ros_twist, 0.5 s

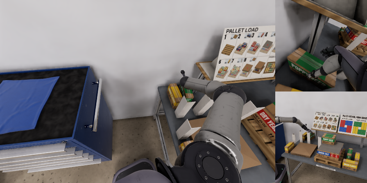R 460 -604 136, 41 -20 -89, -45 -89 0, 74, tips 13 -4 105, 18 83 106, 3 82 105, -11 83 102. Base. Head -23 53. Camera 118 -32 787, 56 -23 -80, -39 -92 0

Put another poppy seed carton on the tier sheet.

twist: {linear: {x: 0.011, y: -0.007, z: -0.057}, angular: {x: 0.00, y: 0.00, z: 0.00}}
gripper: {position: 0.074}
thumb: {thumb_x: 0.000, thumb_y: 0.000, thumb_z: 0.000}
index: {index_x: 0.000, index_y: 0.000, index_z: 0.000}
middle: {middle_x: 0.000, middle_y: 0.000, middle_z: 0.000}
ring: {ring_x: 0.000, ring_y: 0.000, ring_z: 0.000}
cmd_vel: {linear: {x: 0.000, y: 0.000}, angular: {z: 0.000}}
head: {pan: 0.00, tilt: 0.00}
